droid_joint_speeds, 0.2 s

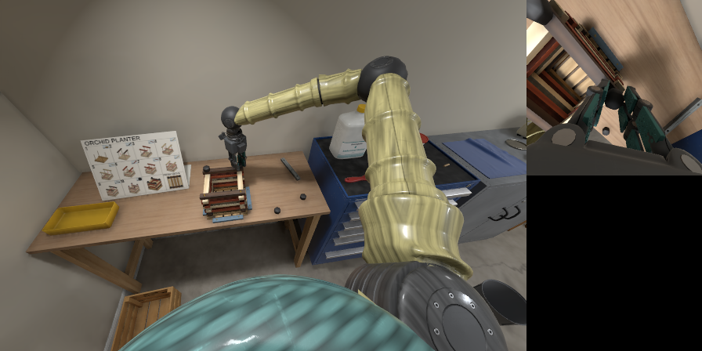R joints 109 43 56 101 101 68 -145, 760 -232 181, 0 0 -100, 27 -96 0, 27. Torso joints 791. Base. Head -27 46. Camera 122 -37 780, 62 -32 -72, -45 -89 0

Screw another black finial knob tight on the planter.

[0.08, -0.05, -0.12, 0.00, 0.06, -0.08, 1.74, 1.00, 0.000, 0.000, 0.000, 0.00, 0.00, 0.00]
